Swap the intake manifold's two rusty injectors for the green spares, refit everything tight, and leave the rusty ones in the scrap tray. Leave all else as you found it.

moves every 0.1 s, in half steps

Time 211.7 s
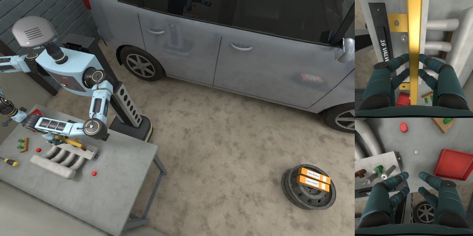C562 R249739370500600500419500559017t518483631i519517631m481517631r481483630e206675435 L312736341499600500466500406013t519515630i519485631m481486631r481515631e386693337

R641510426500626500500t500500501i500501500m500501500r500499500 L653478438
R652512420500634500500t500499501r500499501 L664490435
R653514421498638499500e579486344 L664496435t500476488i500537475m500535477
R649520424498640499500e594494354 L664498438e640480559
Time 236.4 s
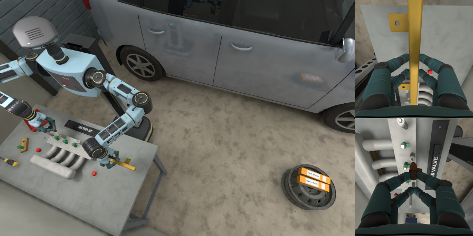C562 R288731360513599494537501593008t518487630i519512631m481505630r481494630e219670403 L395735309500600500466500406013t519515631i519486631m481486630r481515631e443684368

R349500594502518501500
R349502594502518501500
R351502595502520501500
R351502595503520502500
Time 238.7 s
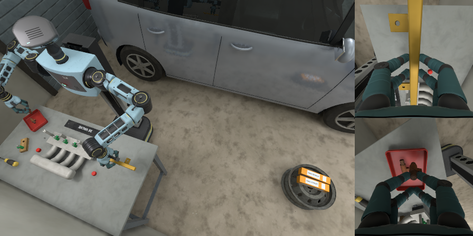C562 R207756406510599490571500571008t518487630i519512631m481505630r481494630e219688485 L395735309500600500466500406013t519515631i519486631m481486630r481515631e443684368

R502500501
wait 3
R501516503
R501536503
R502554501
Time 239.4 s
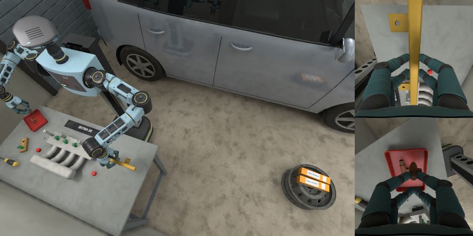C562 R207758406510599490571500571008t518487630i519512631m481505630r481494630e219688485 L395735309500600500466500406013t519515631i519486631m481486630r481515631e443684368

R504558498
R511546490e486500482
R518530483e485502479
R525518478e487506480
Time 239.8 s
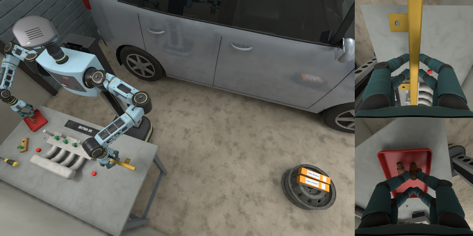C562 R208767405510599491571500571008t518487630i519512631m481505630r481494630e217688481 L395735309500600500466500406013t519515631i519486631m481486630r481515631e443684368

R528514475e483498475
R528516475e482496472
R528524475
R524530477
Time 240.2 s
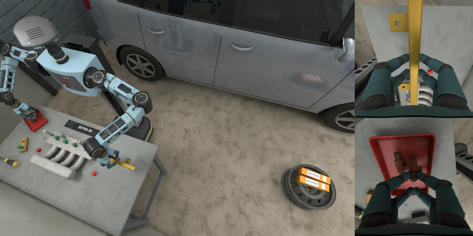C562 R213769400509599491571500571008t518487630i519512631m481505630r481494630e214687477 L395735309500600500466500406013t519515631i519486631m481486630r481515631e443684368

R519536481
R515532488
R513526491t500506498i500490496m500491496r500509496
R508516495498500499500t500502500i500497499m500497499r500503499
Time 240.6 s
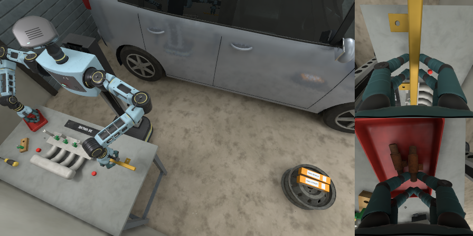C562 R216774397510599491571500571008t518487630i519512631m481505630r481494630e211687472 L395735309500600500466500406013t519515631i519486631m481486630r481515631e443684368

Rt500499500i500501500m500501500r500499500
Rt500497500i500503500m500503500r500497500
Rt500495500i500505500m500505500r500495500
Rt500492500i500507500m500512500r500489500
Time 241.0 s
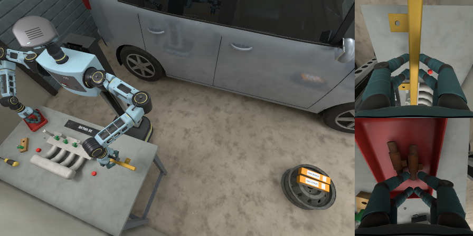C562 R217775397510599490571500571015t518484631i519515631m481508631r481491631e211686471 L395735309500600500466500406013t519515631i519486631m481486630r481515631e443684368

Rt500496500i500505500
Rt500499500
Rm500504500
Rr500498500
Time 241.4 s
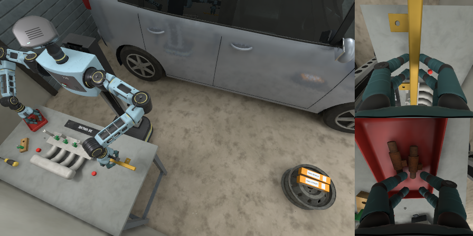C562 R217775397510599490571500571023t518480631i519520631m481519631r481481631e211686471 L395735309500600500466500406013t519515631i519486631m481486630r481515631e443684368

hold
hold
R500478500t500502499i500495498m500497499r500503499
R500458493502498501500t500505499i500490497m500491498r500509498
R498438466502498504500t500501500i500497499m500498499r500502499
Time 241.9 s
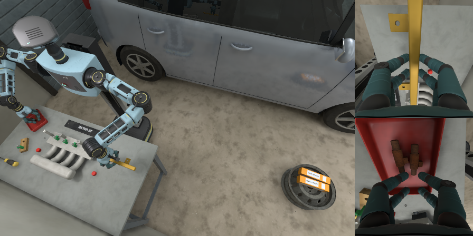C562 R217771396510599491570500571014t518483630i519514630m481515630r481485630e211686471 L395735309500600500466500406013t519515631i519486631m481486630r481515631e443684368

R495432433504496505500t500503499i500494498m500494498r500506498
R489444389506494506500t500498501i500504501m500504501r500497501
R487464359507494507500i500504502
R485478339507494507500t500498501
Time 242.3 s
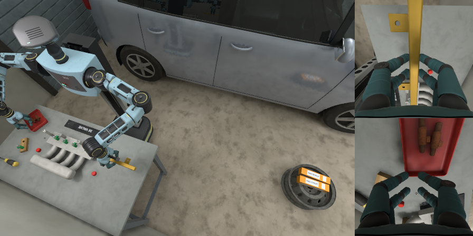C562 R215763377506600495568499573018t518482631i519516631m481517630r481484630e206683456 L395735309500600500466500406013t519515631i519486631m481486630r481515631e443684368

R487482333506494509500m500502501
R488484334506494509500i500501500
R490484343505494508500
R492488370503494507500
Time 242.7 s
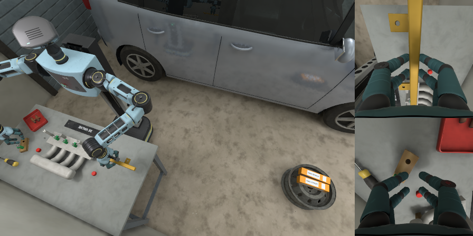C562 R213760350503600500566498575019t518482631i519518631m481518631r481483631e207680426 L395735309500600500466500406013t519515631i519486631m481486630r481515631e443684368

R493490401501496506500
R495494445
hold
R498500496
